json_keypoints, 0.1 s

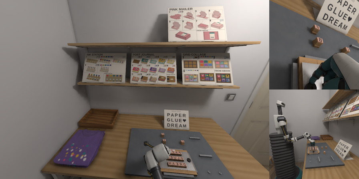R 443 -324 57, 1 0 -100, 65 -76 1, 7, tips 9 31 124, 18 61 125, 7 45 63, -11 43 56, -22 42 51. Base. Camera 80 -26 757, 90 -24 -37, -26 -96 0
{"arm": {"points": [442.0, -323.6, 177.2, 434.4, -313.5, 57.1, 451.8, -334.0, 57.3], "thumb": [8.7, 31.3, 123.6], "index": [17.9, 61.2, 125.0], "middle": [6.5, 45.2, 63.0], "ring": [-10.5, 43.2, 55.5], "little": [-22.1, 41.9, 50.7]}, "base": [0.0, 0.0, 0.000]}

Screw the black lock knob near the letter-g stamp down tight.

{"arm": {"points": [441.2, -323.8, 172.9, 434.8, -316.9, 52.8, 447.0, -332.7, 52.9], "thumb": [28.7, 65.9, 107.6], "index": [21.3, 31.5, 110.7], "ring": [-10.3, 42.7, 55.7], "little": [-21.6, 41.4, 51.0]}, "base": [0.0, 0.1, 0.001]}
